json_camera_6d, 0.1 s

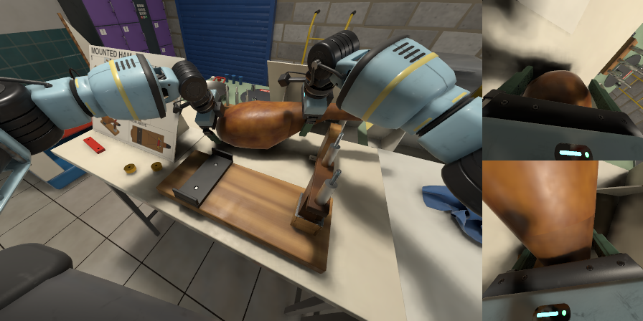R 198 -131 522, 6 40 92, 11 -92 39, 91. L -75 -124 584, 25 32 91, 14 -94 30, 109. Base. Head 14 45. Camera 376, 0 -71 -70
{"right": {"position": [0.198, -0.131, 0.522], "rotation": [-0.992, -0.078, 0.102, 0.112, -0.915, 0.387], "gripper": 0.091}, "left": {"position": [-0.075, -0.124, 0.584], "rotation": [-0.959, -0.056, 0.278, 0.141, -0.945, 0.296], "gripper": 0.109}, "base": [0.000, 0.000, 0.000], "head": [0.248, 0.779]}

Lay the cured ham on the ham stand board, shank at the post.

{"right": {"position": [0.198, -0.133, 0.520], "rotation": [-0.991, -0.087, 0.105, 0.122, -0.911, 0.394], "gripper": 0.082}, "left": {"position": [-0.072, -0.120, 0.591], "rotation": [-0.959, -0.057, 0.279, 0.142, -0.945, 0.293], "gripper": 0.109}, "base": [0.000, 0.000, 0.000], "head": [0.249, 0.779]}
